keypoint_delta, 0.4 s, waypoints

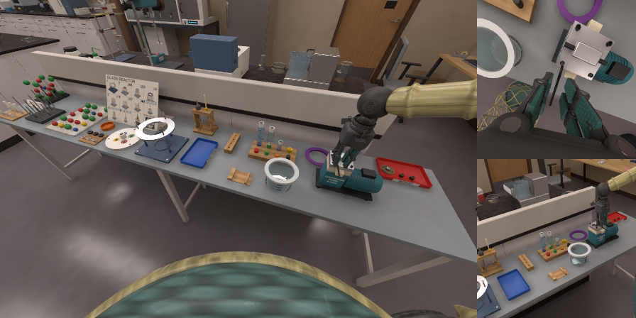R 387 470 451, 0 100 0, 97 0 -23, 24. Base. Head 0 46. Camera 691, 0 72 70, 100 0 0

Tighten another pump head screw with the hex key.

R499512499500500501501500501 B500500500
